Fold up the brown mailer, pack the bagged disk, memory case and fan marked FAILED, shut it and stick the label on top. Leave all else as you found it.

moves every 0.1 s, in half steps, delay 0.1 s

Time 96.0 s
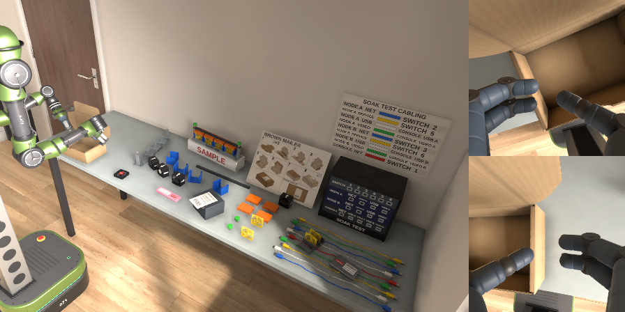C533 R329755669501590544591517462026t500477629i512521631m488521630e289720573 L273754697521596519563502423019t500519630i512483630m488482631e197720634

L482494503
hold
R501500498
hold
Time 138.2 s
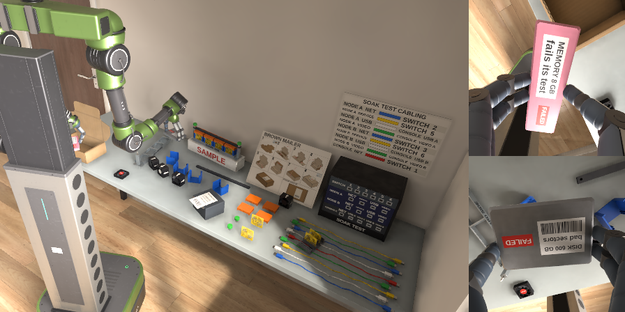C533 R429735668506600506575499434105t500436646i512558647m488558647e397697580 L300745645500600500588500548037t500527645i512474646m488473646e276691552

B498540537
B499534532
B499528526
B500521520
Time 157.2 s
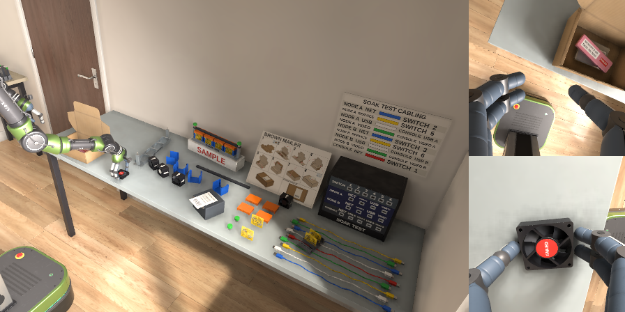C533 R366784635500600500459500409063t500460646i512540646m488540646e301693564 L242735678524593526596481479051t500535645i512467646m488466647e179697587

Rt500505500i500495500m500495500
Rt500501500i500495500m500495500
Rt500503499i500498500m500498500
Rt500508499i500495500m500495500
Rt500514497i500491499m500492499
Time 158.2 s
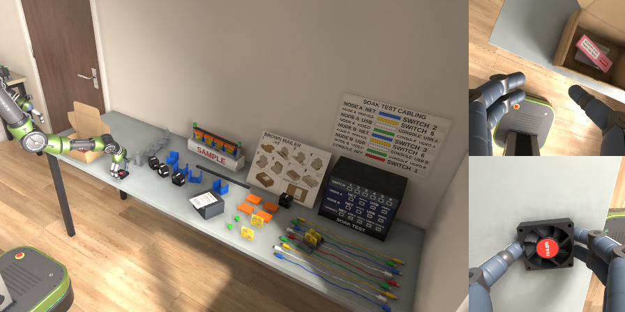C533 R366784635500600500459500409055t500464645i512536646m488536646e301693564 L242735678524594526596481479051t500535645i512467646m488466647e179697587

R498410499
R499382497
R499374497
R499404497
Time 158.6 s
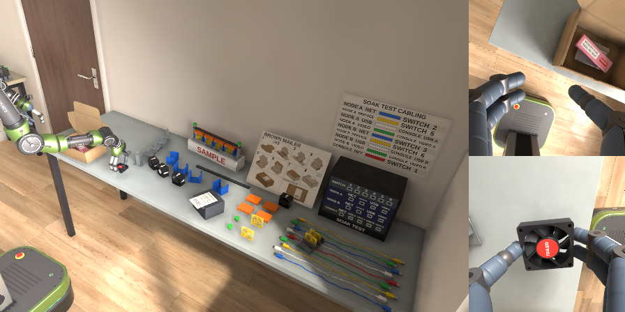C533 R366771635500600500459500409055t500464645i512536646m488536646e298694561 L242735678524594526596481479051t500535645i512467646m488466647e179697587

R499442497
hold
hold
hold
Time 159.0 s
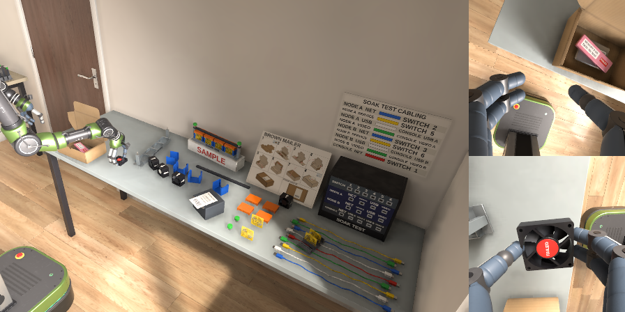C533 R366762635500600500459500409055t500464645i512536646m488536646e296695559 L242735678524594526596481479051t500535645i512467646m488466647e179697587

hold
hold
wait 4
R454490521500490500500
R406482546500480500500
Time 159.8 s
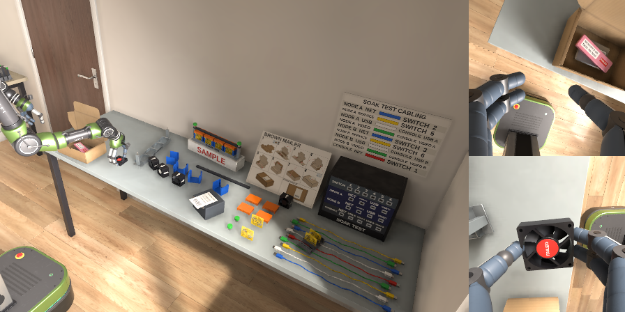C533 R366762635500600500459500409055t500464645i512536646m488536646e296695559 L242735678524594526596481479051t500535645i512467646m488466647e179697587

R366476565500470500500
R351474575500464500500
R346474575500460500500
R346474577502456501500
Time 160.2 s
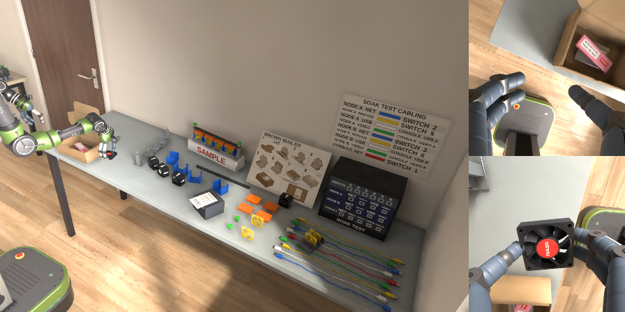C533 R347758645500600500473500404055t500464645i512536646m488536646e291696558 L242735677524594526596481479051t500535645i512467646m488466647e179697587

R346474577502454501500
R348476578501452503500
R350484583499452502500
R354492590499454502500
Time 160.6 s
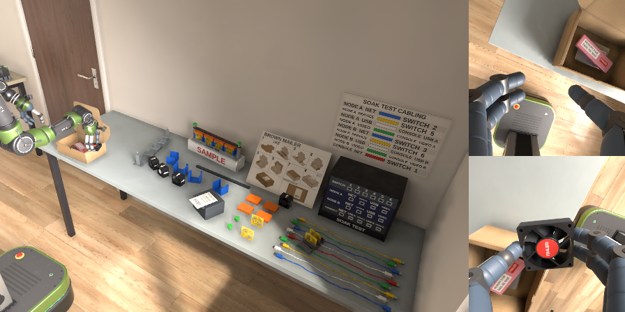C533 R323755657501600500497500400055t500464645i512536646m488536646e288696560 L242735678524594526596481479051t500535645i512467646m488466647e179697587

R362506599502456501500
R368518605501458503500
R384526604501464503500
R401528595501472503500
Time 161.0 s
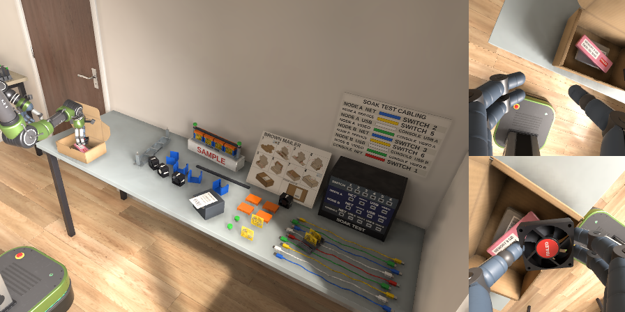C533 R300757675500600500523499403055t500464645i512536646m488536646e287693573 L242735678524594526596481479051t500535645i512467646m488466647e179697587

R433520567502482501500
hold
R486502512
hold
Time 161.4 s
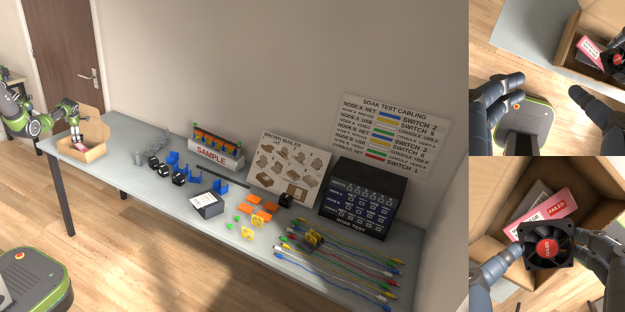C533 R292760683500600500531500405055t500464645i512536646m488536646e286690581 L242735678524594526596481479051t500535645i512467646m488466647e179697587

hold
hold
hold
hold
hold
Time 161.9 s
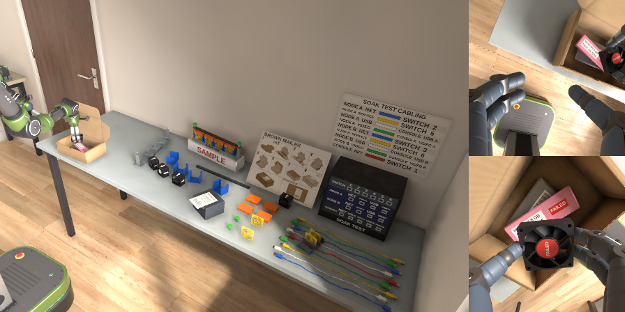C533 R292759683500600500531500405055t500464645i512536646m488536646e286690582 L242735678524593526596481479051t500535645i512467646m488466647e179697587

R501498498
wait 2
R508522509
R511548518
R512572521
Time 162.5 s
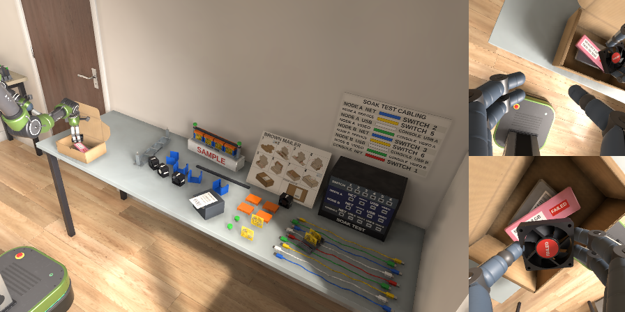C533 R292761684500600500531500405055t500464645i512536646m488536646e286690582 L242735678524593526596481479051t500535645i512467646m488466647e179697587

R510580516
R506572508
R504558501t500510499i500491499m500491499
R501536498500498500500t500503500i500497500m500497500
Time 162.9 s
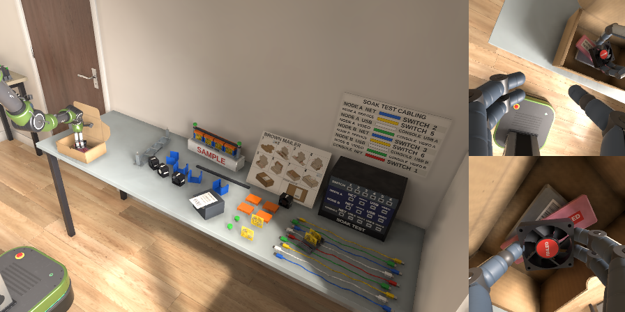C533 R294773687500600500531500405055t500464645i512536646m488536646e287686589 L242735678524594526596481479051t500535645i512467646m488466647e179697587

Rt500499500i500501500m500501500
Rt500498500i500502500m500502500
Rt500497500i500503500m500503500
Rt500496500i500505500m500504500
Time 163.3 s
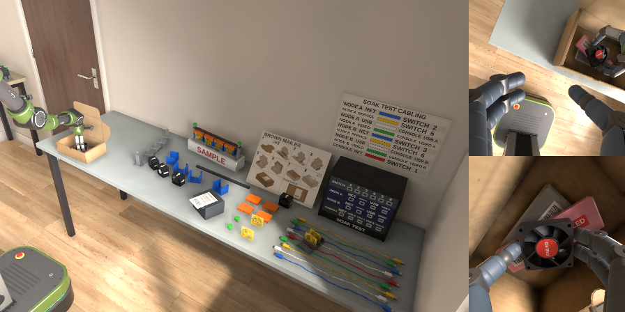C533 R294776687500600500532500405059t500462645i512538646m488538647e288684592 L242735678524593526596481479051t500535645i512467646m488466647e179697587

Rt500494500i500507500m500505500
Ri500508500
hold
Ri500505500
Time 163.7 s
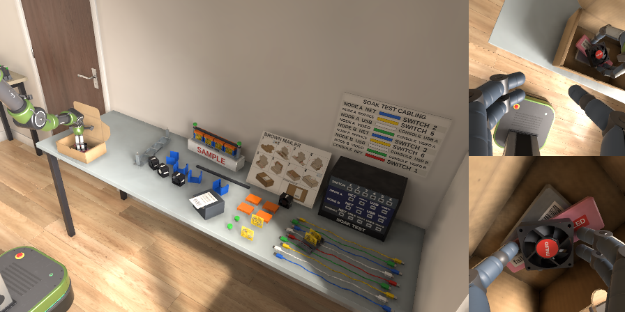C533 R294776687500600500532500405070t500456645i512544646m488542647e288684592 L242735678524594526596481479051t500535645i512467646m488466647e179697587

hold
Ri500502500
R501498498
Ri500499500
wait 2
R501470498i500498500 L508484521519520506500t500495500i500504501m500505500
R501440498 L515472545538540512500
R501414498i500498500 L523470566553558517500t500495500i500504500m500505500
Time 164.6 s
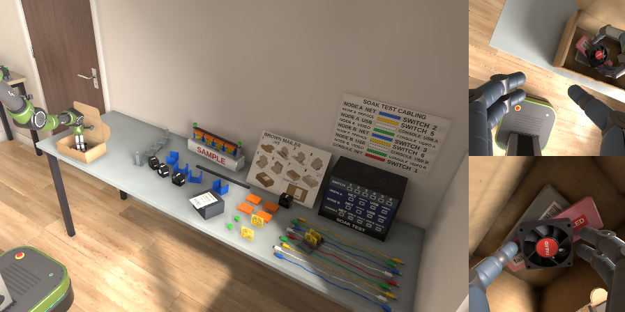C533 R294775687500600500532500405071t500456645i512546646m488543647e288685592 L243734679524593529595483475048t500533646i512468647m488468647e180697587

R502404494503498499500t500504500i500496500m500496500 L529482574556568522500t500495500i500505500m500505500
R513398473511478491500t500512500i500488500m500488500 L530494577555574524500t500498500i500502500m500502500
R525394447522454484500t500512500i500488500m500488500 L533502575554576523500t500494499i500505499m500505499
R535394429532434477500t500512500i500488500m500488500 L532506573550580522500t500498500i500501500m500502500
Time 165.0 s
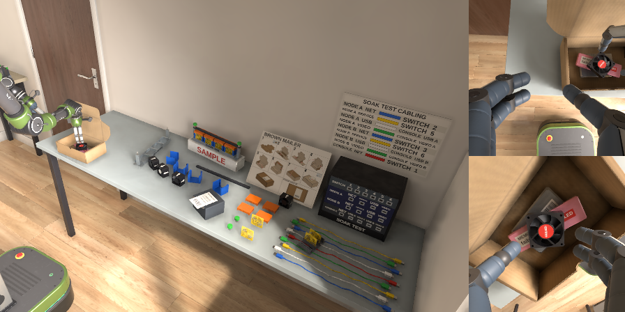C533 R295758685503600504540503408053t500465645i512536646m488534647e287690581 L248732693529583547577509437037t500527645i512473647m488473647e184697599

R537400423538422474500t500505500i500489500m500495500 L532508571546582521500t500494499i500505499m500505499
R536406425540418473500t500505500i500495500m500495500 L533508569541584517500t500501500i500501500m500500501
R534414431540416473500t500504500i500495500m500496500 L534512572535586515500m500499500
R536422434541416471500i500499500m500498500 L536514572528590511500
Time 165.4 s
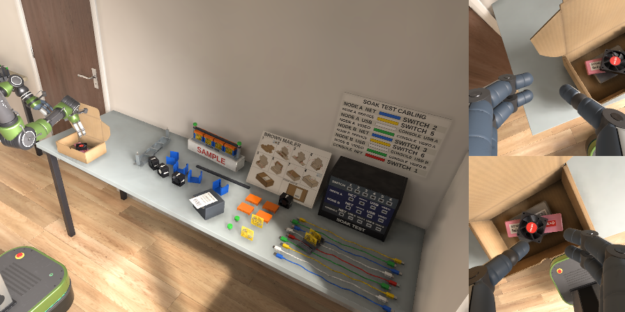C533 R300745675510596524570510429040t500471645i512528646m488528647e286695567 L252733703541576551547530417032t500524645i512475646m488476647e188697608

R537428436541416471500t500507498i500495499m500495499 L536518572520592510500
R539434435541416471500t500502500i500498500m500498500 L537520570508592507500
R544436439540416473500t500506499i500495499m500494499 L536518566497584503500
R551440457540416473500t500498501i500501500m500501500 L525512546493562502500
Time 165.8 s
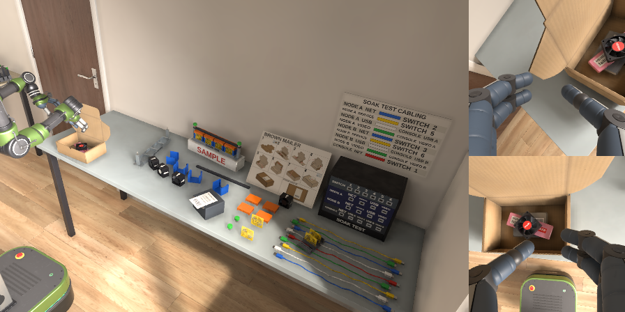C533 R307732664507585551597507475030t500476645i512524646m488524646e285697553 L259737715560574530496540408034t500526645i512475646m488475647e197689633

R555442486540416473500t500497501
R554446523540418473500i500502501
R548450553540418473500
R544454579540418473500
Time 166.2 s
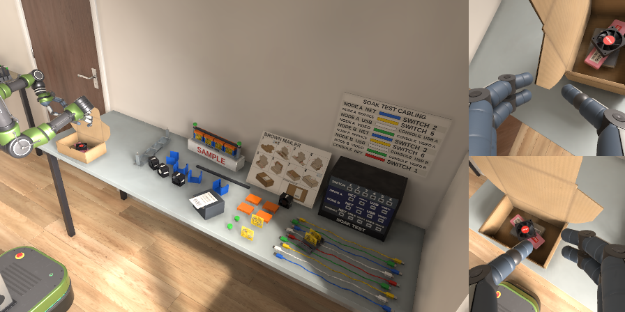C533 R314725664494574567599495514034t500474646i512525646m488525646e288697556 L261738718564575519482538409034t500526645i512475646m488475647e200683642

R541458597540418473500
R539460604536424473500
R533462601532432477500
R523470572522454484500
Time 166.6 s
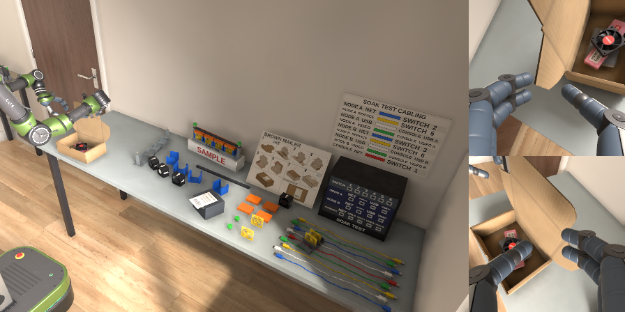C533 R321718679473562574583475550034t500474646i512525647m488525646e300691573 L261738718563575519482538409034t500526645i512475646m488475647e200683642

R511480539513474492500
hold
hold
hold
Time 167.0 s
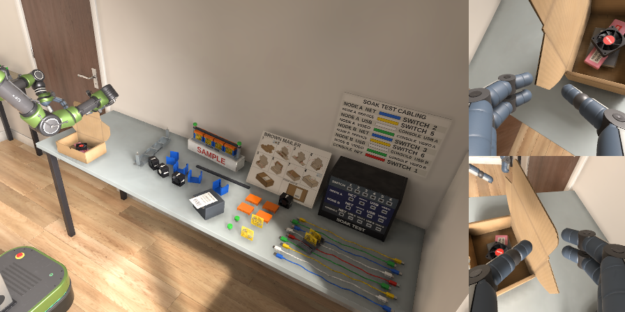C533 R323715686465558574572467561034t500474646i512525647m488525646e307685584 L261738718563575519482538409034t500526645i512475646m488475647e200683642

hold
R493512517
R487524534498500499500 L500498500
R482532545
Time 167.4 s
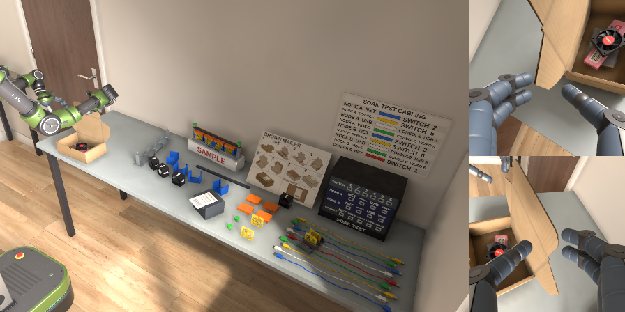C533 R322716687465558574572467560034t500474646i512525647m488525646e307685584 L261738718563575519482538409034t500526645i512475646m488475647e200683642

R480532544498500499500t500505500i500495500m500497501
R484522531m500496501
Rt500506500i500495500m500496500
Rt500506500i500495500m500494500
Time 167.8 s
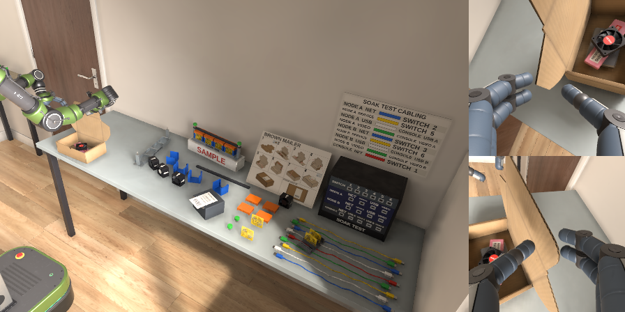C533 R320721694465558573572467561027t500478646i512522647m488523647e308682589 L261738718563575519482537409034t500526645i512475646m488475647e200683642

Rt500505500i500495500m500494500
Rt500506500i500495500m500495500
Rt500506500i500495500m500494500
Rt500506500i500495500m500494500
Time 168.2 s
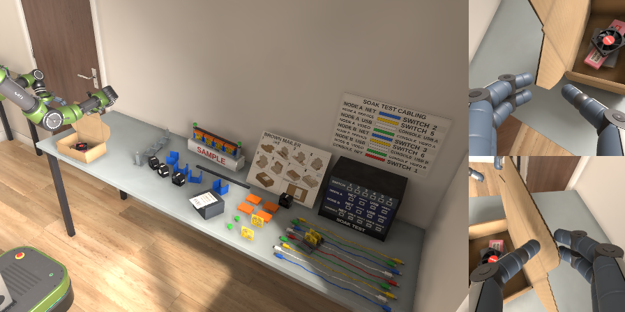C533 R319721694465558573572467561013t500485646i512516647m488516647e307682590 L261738718563575519482538409034t500526645i512475646m488475647e200683642

Rt500506500i500495500m500494500
Rt500506500i500494500m500494500
Rt500506500i500494500m500494500
Rt500501500i500497500m500494500
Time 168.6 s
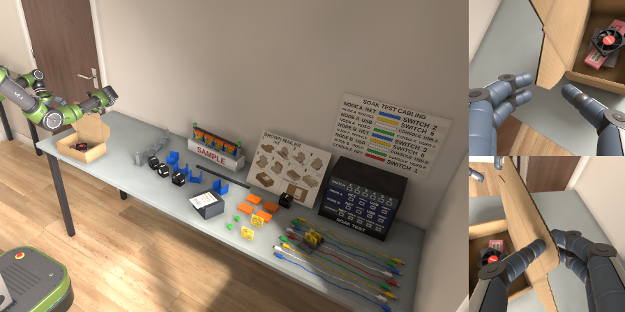C533 R319721695465558573572467561002t500491646i512511647m488510647e308682590 L261738718563575519482538409034t500526645i512475646m488475647e200683642

Rt500509496i500493497m500493497
Rt500517490i500487493m500487493
R497500497501500498500t500524485i500482490m500483490
R494502486513500493500t500522487i500483491m500483491
R488502473525498487500i500482491m500482491
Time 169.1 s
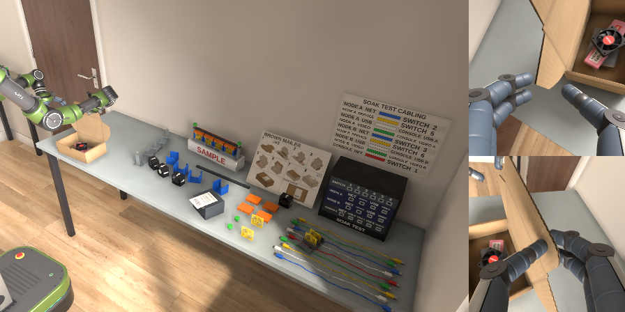C533 R319721694465559573572467561000t500493645i512509646m488509647e307682590 L261738718563575519482538409034t500526645i512475646m488475647e200683642

R485506466536490480500t500520489
R484510464541482475500
R486514464546474466500
R485520466551470459500
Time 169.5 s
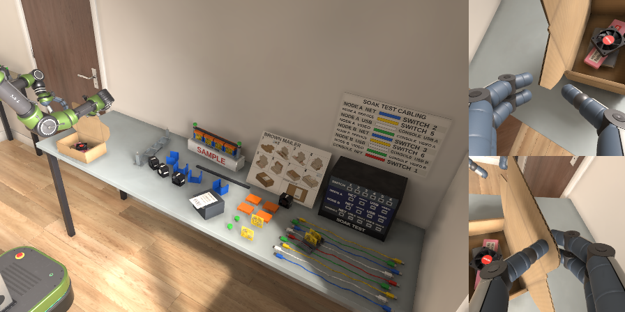C533 R317722690466548581564449557000t500494644i512510646m488508646e302688580 L261737718563575519482538409034t500526645i512475646m488475647e200683642

R488526471550468453500
R491532476548468446500i500479490m500484492
R491542476549470438500
R490552478551474430500t500518490i500475489
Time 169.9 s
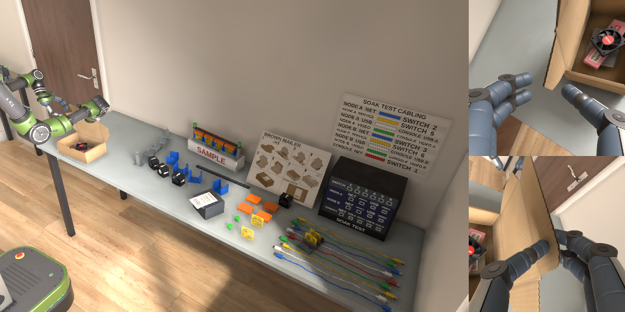C533 R315724686462534586540422548000t500495644i512513647m488507646e298692572 L261737718563575519482538409034t500526645i512475646m488475647e200683642

R492560479553480424500
R493562483556488421500
R495560490556496421500i500479490m500483492
R497556495558502424500
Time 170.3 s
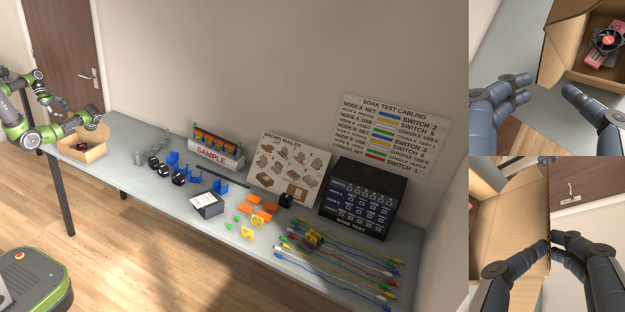C533 R314730684463524590506404529000t500495644i512510646m488508646e292695565 L261738718563575519482538409034t500526645i512475646m488475647e200683642

R498552499553508431500i500481491
R500544500547510444500
R498522493527504481500
R495496484504494522500t500521488i500482492m500485493
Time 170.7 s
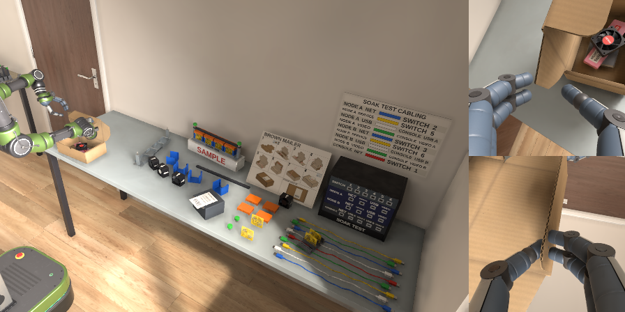C533 R314737684471509595470405500000t500493645i512509646m488507645e287697556 L261737718563575519482538409034t500526645i512475646m488475647e200683642

R495472482478490556500
R496456486463490572500t500516491i500487494m500488495
R498452493458496575500t500506498i500496499m500496499
R502456494460500567500t500499500i500501500m500501500
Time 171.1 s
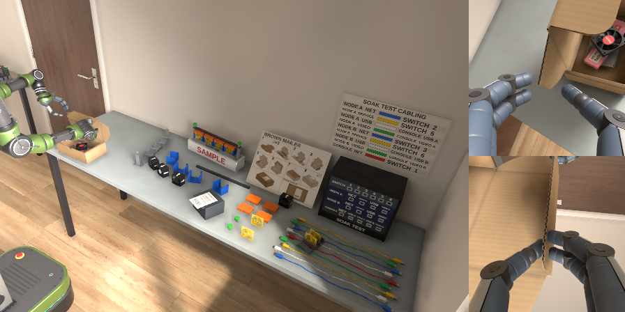C533 R313735682467507594487401502000t500493645i512508645m488507645e288697557 L261738718563575519482538409034t500526645i512475646m488475647e200683642

R509466478472502548500t500497500i500502500m500502500
R518476455t500496500i500503500m500502500
R525484434t500496500i500504500m500503500
R530488430494502505500t500488500i500512500m500512500
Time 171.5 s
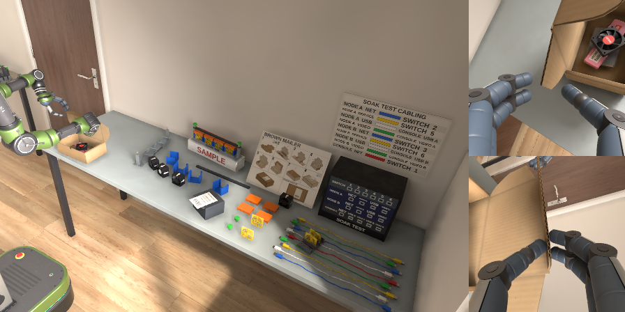C533 R314730680464513593516403519003t500490645i512511646m488510646e290696559 L261738718563575519482537409034t500526645i512475646m488475647e200683642

R540500454476510509500t500485500i500515500m500518499
R552512483454522519500i500510500m500514500
R555520507437530528500m500506500
R555524517427534532500
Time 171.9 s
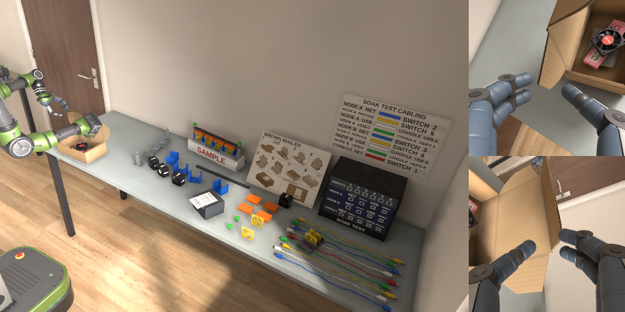C533 R320729672467520592522407528030t500476645i512524646m488525646e290696556 L261737718563575519482538409034t500526645i512475646m488475647e200683642

R553524519425536533500
R553522519425536533500
R555522519425534531500
R555522519430532528500
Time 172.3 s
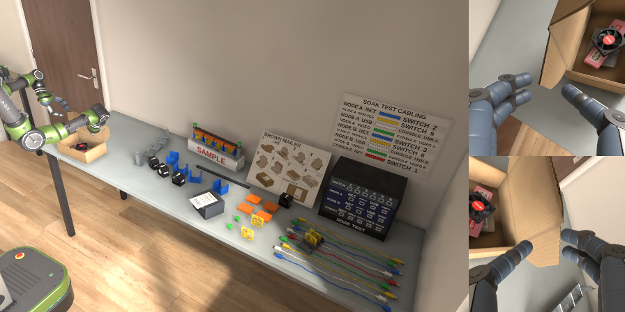C533 R329734675478550584545429554034t500474645i512525646m488525646e298693567 L261738718563575519482537409034t500526645i512475646m488475647e200683642

R541516515450522520500
hold
hold
hold
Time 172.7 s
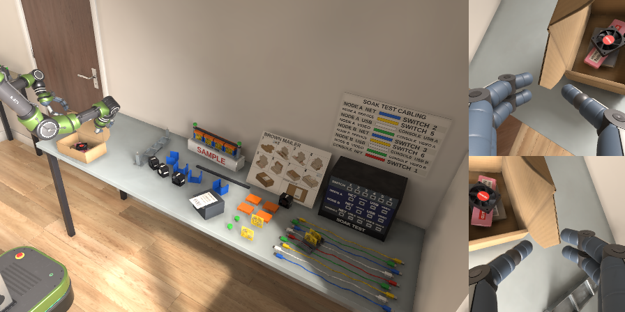C533 R336738677480571568561455565034t500474645i512525646m488525646e307687581 L262738718563575519482537409034t500526645i512475646m488475647e200683642

hold
hold
R496514513497500501500i500501500m500501500 L513516500503500499500
R493528529t500504499i500498500m500498500 L527532502506500495500t500496499i500503499m500503499
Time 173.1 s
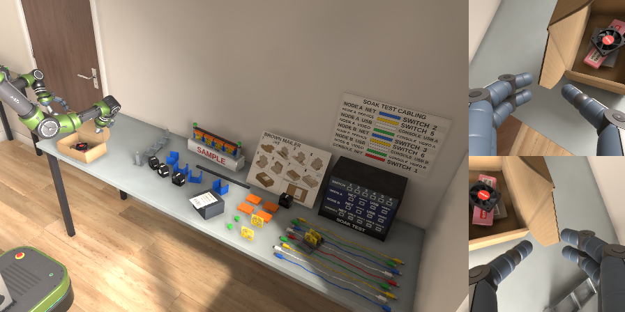C533 R336738677481571567561455565034t500474645i512525646m488525646e307686581 L261737718563575519482538409034t500526645i512475646m488475647e200683642

R492540539497502503500t500501500i500499500 L535544503508500496500t500499500i500501500m500502500
R490538539497502503500t500504499i500497500 L534542504508500494500t500496499i500503499m500504499
R492526527t500502501m500498501 L523530501t500499501i500501501m500502501
R494514513t500504501i500496501m500496501 L513516498505500497500t500497501i500503501m500504501
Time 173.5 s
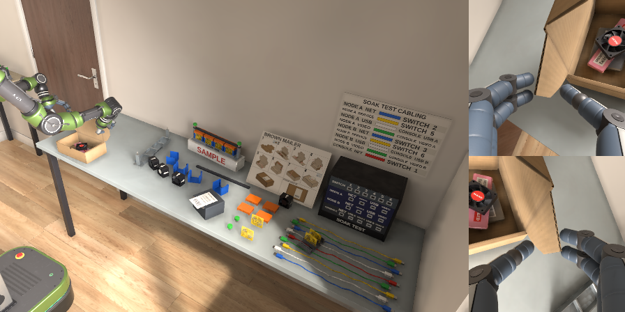C533 R336743682480572566562457565030t500476645i512523646m488524646e309683586 L266743719565573521483541410030t500524645i512477646m488477646e201683643

Rt500504500i500496500 Lt500497501i500503501m500504501
Rt500505500i500495500m500495500 L499500496502500501500t500496500i500504500m500505500
Rt500506500i500495500m500494500 L499498497t500495500i500505500m500506500
Ri500495500m500494500 Lt500495500i500505500m500506500
